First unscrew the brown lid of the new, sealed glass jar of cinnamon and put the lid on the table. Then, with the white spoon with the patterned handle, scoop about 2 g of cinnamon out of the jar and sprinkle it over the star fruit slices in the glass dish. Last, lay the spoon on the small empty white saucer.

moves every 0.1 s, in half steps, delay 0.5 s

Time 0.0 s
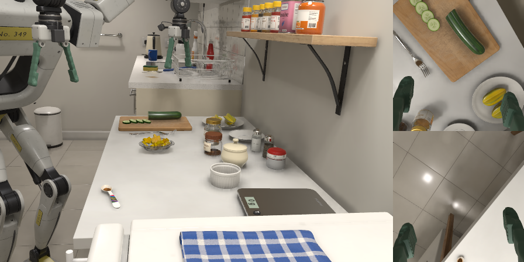C516 R393544527500600500562500578124e329437497 L484539647500600500562500579124e438443702

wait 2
L501500502
L503500505
L504498509499500498500
L506498513496500498500
L508498519496502498500
L510498522496502498500
L510500522495502496500
L510500527497502495500
L510500529497502495500e485508529
L511502531495502496500e485510532
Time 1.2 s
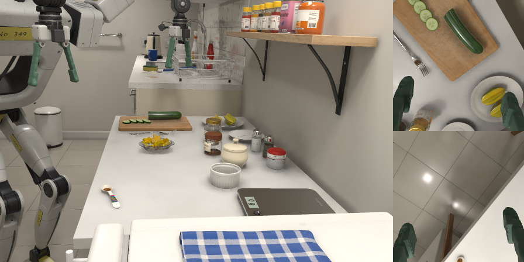C516 R393544527500600500562500578124e329437497 L485539649501600498562501579124e437444706

L511504531492504496500e485516536
L511506531492504496500
L511510531494506494500
L510514529494506494500
L509516528492506496500
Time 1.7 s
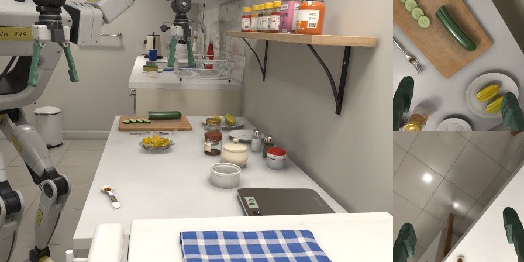C516 R393544527500600500562500578124e329437497 L487539656504600494564502577124e434447714

L508518526492508496500
L507522524491510494500
L505526518491510494500
L503528512491512494500
L504530507492514496500
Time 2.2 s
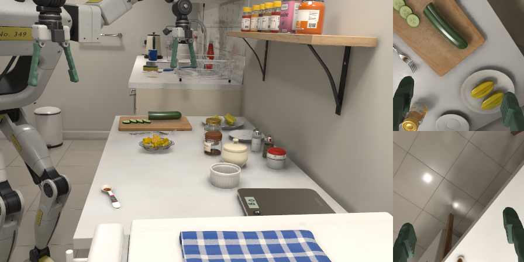C516 R393544527500600500562500578124e329437497 L490542664508599487567504574124e431455725

L504534499492514496500e500552526
L503536493491516494500e502560525
L503536486491518494500e504562521
L501534480493518493500e507558514
L501534473493520493500e509558511
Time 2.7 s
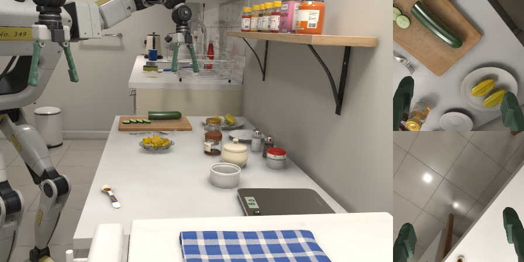C516 R393544527500600500562500578124e329437497 L492548669511597477575507566124e428467735

L501534466492522491500e512558504
L501534458492522491500e514556500
L500530452492524491500e519552492
L499526448494526492500e523552492
L500524445495526489500e525548483
